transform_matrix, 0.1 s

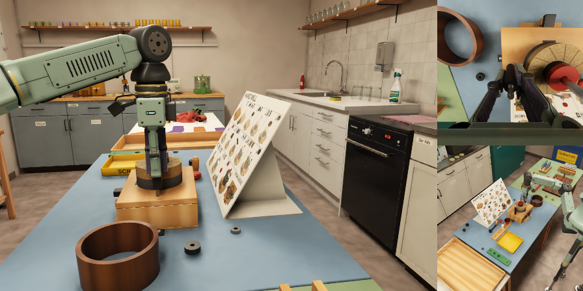R 727 -33 140, 0 0 -100, -16 99 0, 18. Base. Camera 882 -630 337, -4 97 -25, 100 3 -1
matrix: -0.987 -0.162 -0.003 0.727 -0.162 0.987 -0.001 -0.033 0.004 0.000 -1.000 0.140; gripper: 0.018
base: 0.000 0.000 0.000

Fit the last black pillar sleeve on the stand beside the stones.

matrix: -0.987 -0.161 -0.002 0.729 -0.161 0.987 0.000 -0.033 0.002 0.001 -1.000 0.127; gripper: 0.012
